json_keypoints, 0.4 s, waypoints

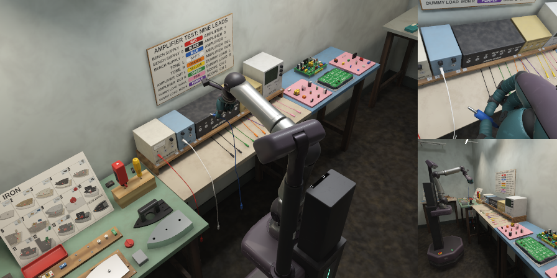R 460 -23 1181, 9 35 -93, 69 -70 -20, 0, tips 18 35 106, 19 55 108, 7 45 64, -10 43 57, -22 42 51. Base. Camera -466 764 2113, 59 -47 -65, -66 -75 -6
{"arm": {"points": [450.0, -65.2, 1292.6, 453.4, -16.5, 1182.5, 467.2, -30.5, 1178.6], "thumb": [17.9, 34.9, 106.5], "index": [19.2, 55.2, 107.8], "middle": [6.7, 44.7, 63.6], "ring": [-9.9, 43.0, 56.6], "little": [-21.8, 41.9, 51.2]}, "base": [0.0, 0.0, 0.000]}

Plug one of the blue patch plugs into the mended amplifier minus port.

{"arm": {"points": [468.2, -93.6, 1188.1, 492.1, -54.2, 1076.8, 499.9, -72.4, 1073.9], "thumb": [18.8, 41.4, 103.5], "index": [20.2, 48.8, 103.9], "middle": [6.7, 44.8, 64.5], "ring": [-10.1, 42.2, 57.2], "little": [-21.5, 41.1, 51.4]}, "base": [-0.6, 0.5, 0.000]}
